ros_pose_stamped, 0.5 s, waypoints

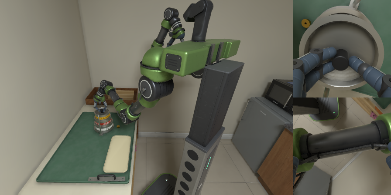R 275 -197 1513, 0 0 -100, 100 0 0, 126, tips 0 -75 146, 12 74 147, -12 74 147. L 677 207 1015, -2 -3 -100, 52 86 -3, 17, tips 0 17 145, 12 -17 147, -12 -16 147. Base. Camera -289 667 1697, 61 -63 -48, -71 -70 3
right_pose: {position: {x: 0.2753, y: -0.1972, z: 1.5131}, orientation: {x: -0.707, y: -0.707, z: 0.001, w: 0.001}}
right_gripper: {position: 0.1261}
right_thumb: {thumb_x: 0.0000, thumb_y: -0.0748, thumb_z: 0.1456}
right_index: {index_x: 0.0115, index_y: 0.0736, index_z: 0.1467}
right_middle: {middle_x: -0.0115, middle_y: 0.0736, middle_z: 0.1467}
left_pose: {position: {x: 0.6766, y: 0.2070, z: 1.0149}, orientation: {x: -0.269, y: -0.963, z: 0.016, w: 0.006}}
left_gripper: {position: 0.0170}
left_thumb: {thumb_x: 0.0000, thumb_y: 0.0175, thumb_z: 0.1451}
left_index: {index_x: 0.0115, index_y: -0.0168, index_z: 0.1467}
left_middle: {middle_x: -0.0115, middle_y: -0.0165, middle_z: 0.1468}
base: {forward: 0.0000, left: 0.0000, turn_left: 0.000}

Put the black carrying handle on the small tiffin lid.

right_pose: {position: {x: 0.2756, y: -0.1973, z: 1.5131}, orientation: {x: -0.707, y: -0.707, z: 0.001, w: 0.001}}
left_pose: {position: {x: 0.6681, y: 0.2657, z: 1.0434}, orientation: {x: -0.208, y: -0.978, z: 0.014, w: 0.009}}
left_gripper: {position: 0.0343}
left_thumb: {thumb_x: 0.0000, thumb_y: 0.0262, thumb_z: 0.1450}
left_index: {index_x: 0.0115, index_y: -0.0252, index_z: 0.1466}
left_middle: {middle_x: -0.0115, middle_y: -0.0249, middle_z: 0.1467}
